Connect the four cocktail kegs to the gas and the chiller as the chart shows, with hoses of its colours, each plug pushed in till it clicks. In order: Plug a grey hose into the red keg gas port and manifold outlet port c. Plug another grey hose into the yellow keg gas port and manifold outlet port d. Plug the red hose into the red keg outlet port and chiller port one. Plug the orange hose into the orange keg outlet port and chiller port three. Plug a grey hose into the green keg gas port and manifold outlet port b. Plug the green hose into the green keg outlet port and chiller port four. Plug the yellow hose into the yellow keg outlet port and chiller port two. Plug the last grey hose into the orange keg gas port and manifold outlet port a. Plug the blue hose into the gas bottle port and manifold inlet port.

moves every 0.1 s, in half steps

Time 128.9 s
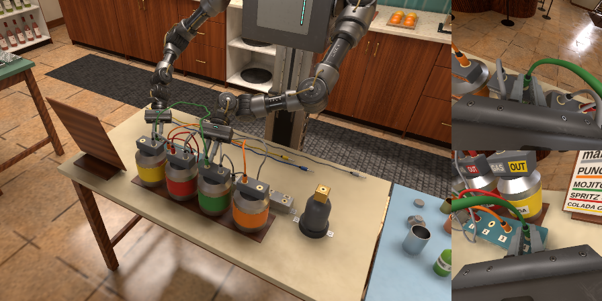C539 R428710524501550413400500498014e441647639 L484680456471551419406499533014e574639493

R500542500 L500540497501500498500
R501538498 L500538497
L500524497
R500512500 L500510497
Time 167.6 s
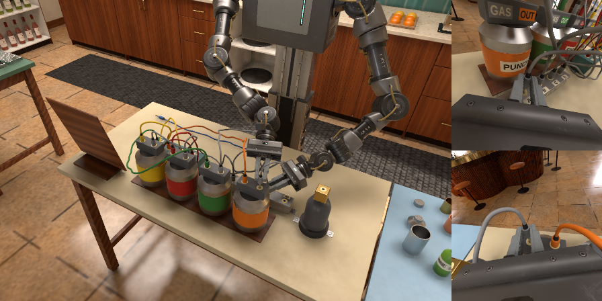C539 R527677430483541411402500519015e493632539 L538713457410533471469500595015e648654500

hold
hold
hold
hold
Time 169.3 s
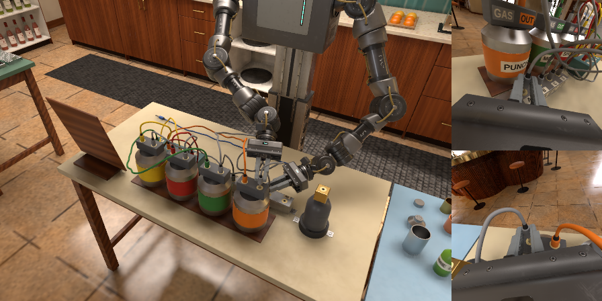C539 R527677430483542411402500519015e493632539 L539713457407523470469500595015e647657503

L502510501
L502512501500498500509
hold
L502508501501500498500
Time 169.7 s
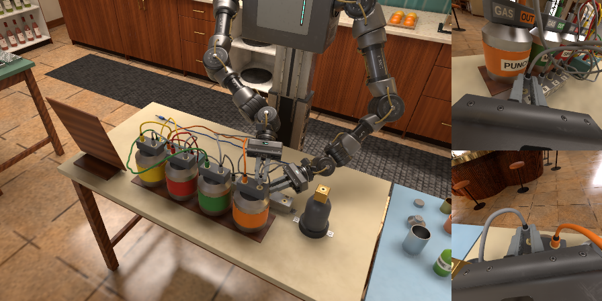C539 R527677430483542411402500519015e493632539 L539714457407522469469500595015e646658504

L502506501502500494500
L502506501503500490500
L502506501506500484500
L502506501507500482500
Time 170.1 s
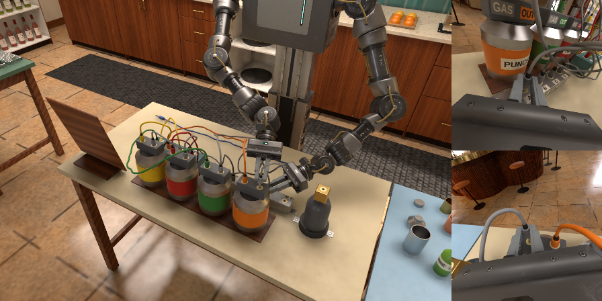C539 R527677430483542411402500519015e493632539 L539715457409529470469500595016e647656503

L503506503506500484500
L503506503505500485490
L502506501
L502506501501500498500
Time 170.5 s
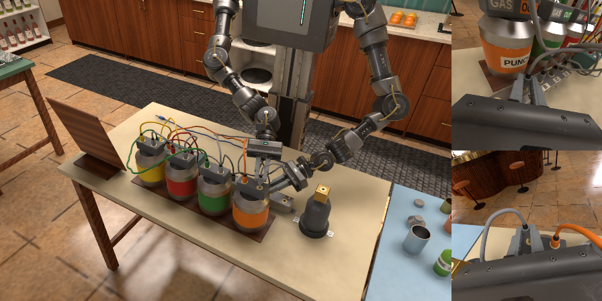C539 R527677430483542411402500519015e493632539 L539715457411536471469500595015e648654500

hold
hold
L502506501
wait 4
R500510503 L502512501
R500518503 L502518501500500500500
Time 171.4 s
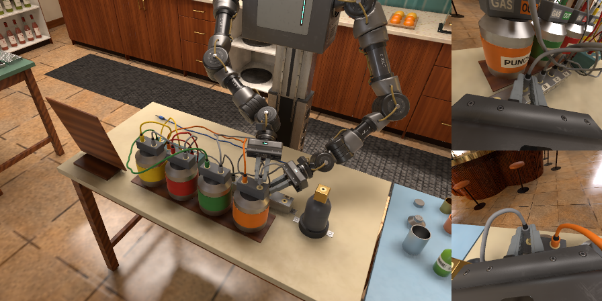C539 R527677430483542411402500519015e493632539 L539715457411535471469500595015e648655501

R500528503 L502524501
R500536503 L502530501
R499546502 L500532500
R500546500e520508504 L500532500
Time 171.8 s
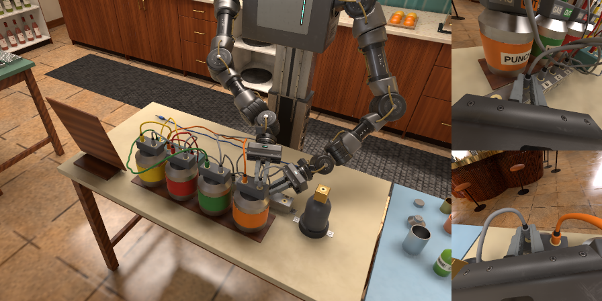C539 R527681430482539410402500519015e496633539 L539718458410533470468501595015e646656502

R500544500 L500528500
R500530500 L500524500
R500512500510500498500 L500512500
R500500500 L500502500
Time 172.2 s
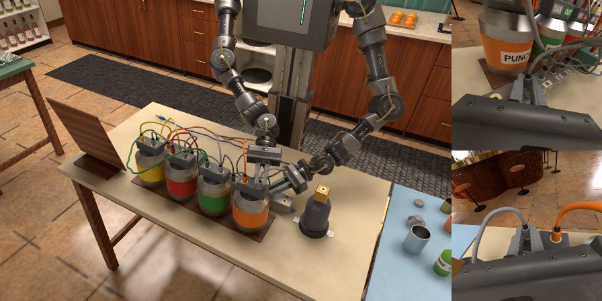C539 R527683430482539410402500519015e498634539 L539718458410533470468501595015e646656502

R500498500 L500498500
hold
hold
R500498500501500498514 L502498501500500500514
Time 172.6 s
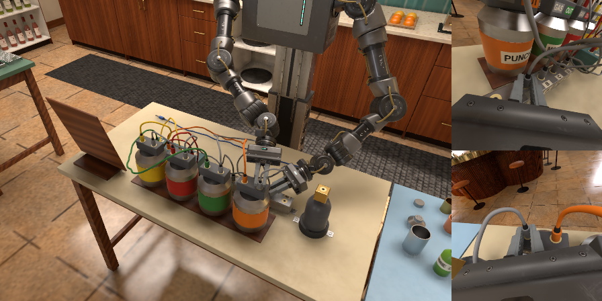C539 R527683430483541411402500519015e496634539 L539718457411534471469500595015e647656502

hold
hold
hold
R499500502 L500498500
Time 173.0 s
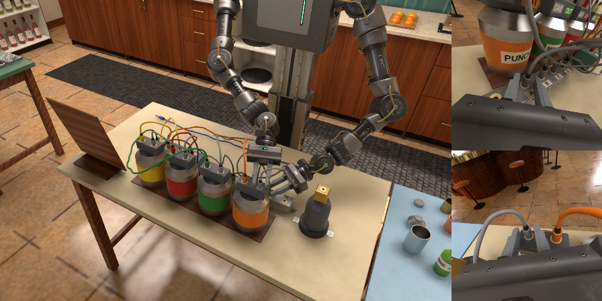C539 R527683430483542411402501519029e496633539 L540718458411534471469500595029e647656502

R501492511 L509492502
R503482524 L522484508
R506460545 L544472517500502497500
R509440560499502502500e435486505 L560466522497502495500
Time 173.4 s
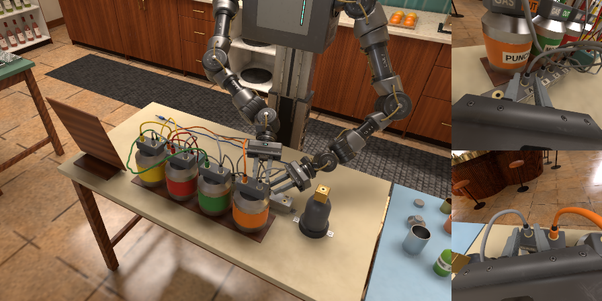C539 R528679434483542411402500519029e490633540 L544715459411535471469500595029e652654502

R502418562497504500500e432474500 L562474527490506487500
R494408553496506502500 L547492528483508477500
R481410547499504504500 L536506523479510469500
R474422546502502507500 L528514519478510468500
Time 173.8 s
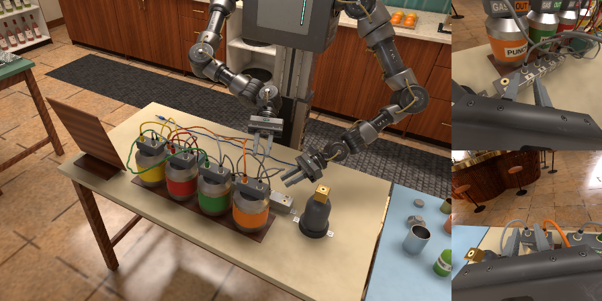C539 R527662446480540411402500522029e477628540 L554712464415544471474513596029e663647501

R464436551507498511500 L527514518478508468500e515478486
R459444560510494513500 L524516521477508465500e512484489
R451458569514492517500 L526514519477506465500e508490494
R445472577517490520500 L523514520477504465500
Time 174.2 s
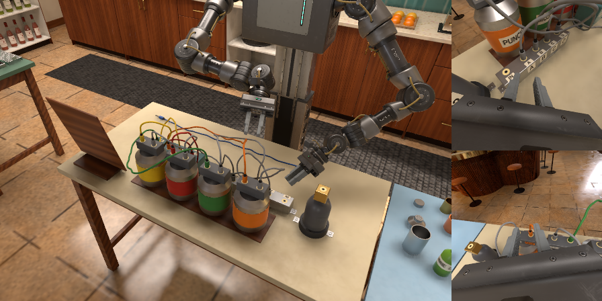C539 R520651457479544413402490518029e465627546 L559715468425558467485533593029e666644499

R436488584519488521500 L524516521480502465500
R429500592523488522500 L521516521482502463500
R426514595526486522500 L520514520485502466500
R425524596526486522500 L517510520485500469500
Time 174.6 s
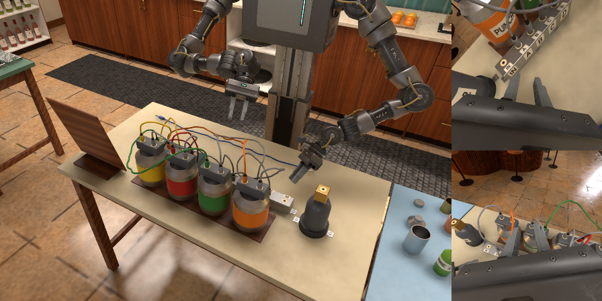C539 R507650474480554418404474506029e458642564 L564718471440570460496547588029e665645500

R422534597526486522500 L517508520486500470500
R424538595526488522500 L516508519489500472500
R425546596527488521500 L516506519491500474500
R426548595526488519500 L514506517492498475500
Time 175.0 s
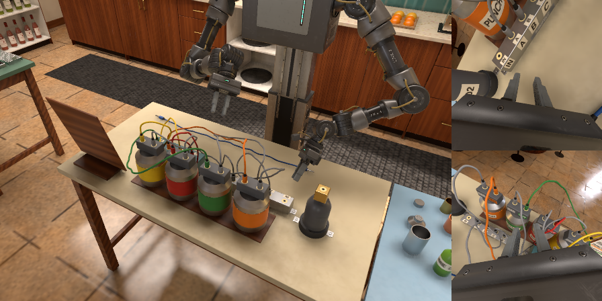C539 R492657493479565427408461492029e466662588 L567720475454576454506554584029e663647501

R426552595526488519500 L513504519494498476500
R426552592527490518500e523528596 L514502517495500478500
R429554592527490518500 L514500520497500476500
R428556593528490516500 L513500519498500477500
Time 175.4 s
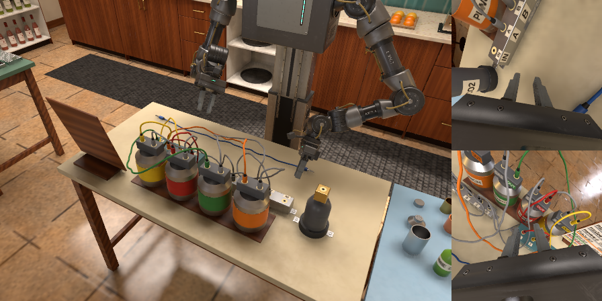C539 R478667511477574437415453477029e473669608 L570720479467581452515555582029e661649502

R429558595527490515500 L513500519500498479500
R429558595528490513500 L513500519501498480500
R431560596529488515500 L513498522501500480500
R429560595529488515500 L513498522501500480500
